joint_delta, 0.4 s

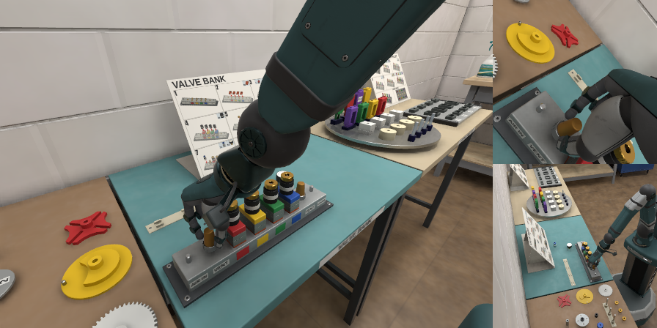R joints 15 8 138 -2 0, 477 -98 65, -1 0 -100, 96 -27 -1, 14, tips 12 26 124, 20 64 125, 7 45 66. Torso joints 582. Base. Camera 297 138 360, 36 -80 -47, -92 -40 -2

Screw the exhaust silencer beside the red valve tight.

R500500500500500486t494512499i507488499m500500503 B500500500
